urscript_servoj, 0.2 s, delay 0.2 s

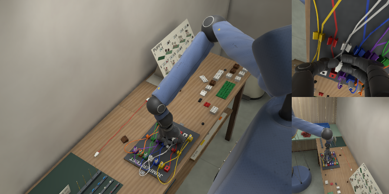R joints 85 30 -129 109 -70 -22 146, 595 -271 21, 2 -32 -95, 91 40 -12, 5, tips 0 -16 159, 15 10 158, -15 13 162. Torso joints 844. Base. Camera -81 654 1445, 49 -52 -69, -73 -68 -1
servoj([1.4918, 0.5195, -2.2573, 1.9023, -1.2283, -0.3801, 2.5530])
rq_move(247)
set_thumb([0.000, -0.016, 0.159])
set_index([0.015, 0.010, 0.158])
set_middle([-0.015, 0.013, 0.162])
set_torso([0.844])
set_base([0.000, 0.000, 0.0000])

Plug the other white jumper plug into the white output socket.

servoj([1.4824, 0.5197, -2.2453, 1.8982, -1.2464, -0.3575, 2.6251])
rq_move(255)
set_thumb([0.000, -0.012, 0.157])
set_index([0.015, 0.012, 0.160])
set_middle([-0.015, 0.008, 0.159])
set_base([0.000, 0.000, -0.0002])
